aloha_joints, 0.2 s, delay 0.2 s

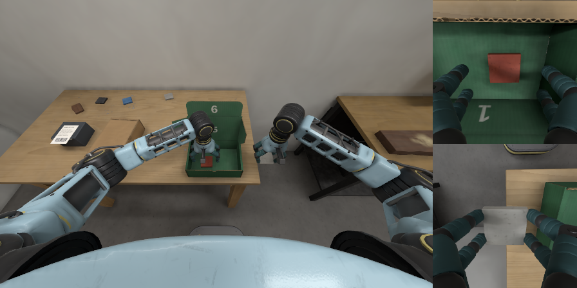R joints 41 51 -53 117 63 -99 -35, 410 -206 975, 0 0 -100, 1 100 0, 50, tips 19 -32 131, 19 34 131, -19 33 131, -19 -33 131. L joints 50 21 -70 92 53 -94 -28, 444 47 916, 1 0 -100, 1 100 0, 91, tips 19 54 131, 19 -54 132, -19 -53 132, -19 53 131. Torso joints 806. Base. Head 0 56. Camera 125 -1 1494, 56 0 -83, 0 -100 0
[0.875, 0.361, -1.215, 1.600, 0.921, -1.638, -0.489, 0.81, 0.019, 0.054, 0.131, 0.019, -0.054, 0.132, -0.019, -0.053, 0.132, -0.019, 0.053, 0.131, 0.722, 0.889, -0.926, 2.037, 1.092, -1.723, -0.620, 0.45, 0.019, -0.032, 0.131, 0.019, 0.034, 0.131, -0.019, 0.033, 0.131, -0.019, -0.033, 0.131, 0.806, 0.000, 0.000, 0.000, -0.001, 0.978]

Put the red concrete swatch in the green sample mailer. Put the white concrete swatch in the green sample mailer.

[0.882, 0.624, -1.090, 1.874, 1.053, -1.750, -0.520, 0.83, 0.019, 0.054, 0.131, 0.019, -0.055, 0.131, -0.019, -0.054, 0.131, -0.019, 0.055, 0.131, 0.890, 0.729, -1.056, 2.132, 1.155, -1.837, -0.344, 0.31, 0.019, -0.016, 0.127, 0.019, 0.006, 0.123, -0.019, 0.006, 0.123, -0.019, -0.008, 0.125, 0.807, 0.000, 0.000, 0.000, -0.003, 0.976]
